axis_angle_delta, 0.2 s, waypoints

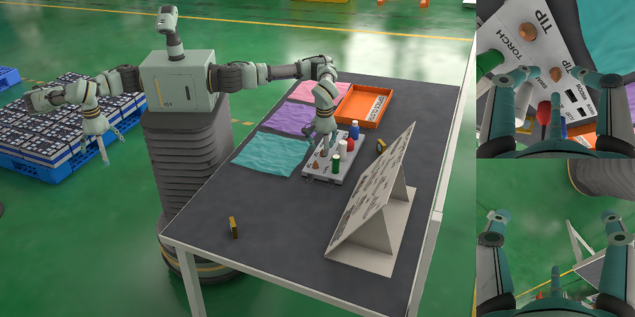R 407 -195 166, 0 0 -100, 0 100 0, 142, tips 0 -82 147, 71 41 147, -71 41 147. L 211 586 65, -2 0 -100, -31 -95 1, 55, tips 0 36 146, 31 -18 147, -30 -17 147. Base. Camera 1561 570 990, -79 -19 -58, -17 98 -9

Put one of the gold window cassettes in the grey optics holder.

right position: 0.0 0.0 0.0
left position: 0.0 0.0 5.0; rotation: 0.13 -0.98 -0.13 0.3; gripper: 5.8; thumb: 0.0 0.1 0.0; index: 0.2 -0.1 0.0; middle: -0.1 -0.1 0.0
base: 0.0 0.0 0.0
